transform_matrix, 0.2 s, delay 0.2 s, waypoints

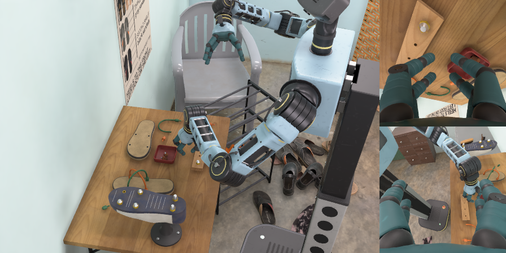R 389 -102 418, -30 80 -51, 95 24 -19, 112, tips 19 -66 131, 19 66 131, -19 66 131, -19 -66 131. L 473 58 72, 20 -16 -97, 71 71 3, 23, tips 19 20 131, 19 -20 131, -19 -19 131, -19 19 131. Base. Camera -13 1266 1341, 27 -70 -66, -93 -37 0
right matrix: 0.035 0.952 -0.304 0.389 0.544 0.237 0.805 -0.102 0.838 -0.194 -0.509 0.418; gripper: 0.112; thumb: 0.019 -0.066 0.131; index: 0.019 0.066 0.131; middle: -0.019 0.066 0.131; ring: -0.019 -0.066 0.131
left matrix: -0.678 0.706 0.205 0.473 0.688 0.708 -0.160 0.058 -0.258 0.033 -0.966 0.072; gripper: 0.023; thumb: 0.019 0.020 0.131; index: 0.019 -0.020 0.131; middle: -0.019 -0.019 0.131; ring: -0.019 0.019 0.131
base: 0.000 0.000 0.000

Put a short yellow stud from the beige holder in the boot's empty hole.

right matrix: 0.035 0.952 -0.303 0.389 0.545 0.236 0.805 -0.102 0.838 -0.193 -0.511 0.418
left matrix: -0.705 0.710 0.000 0.432 0.710 0.705 -0.001 0.059 -0.001 0.000 -1.000 0.065; thumb: 0.019 0.019 0.131; middle: -0.019 -0.020 0.131
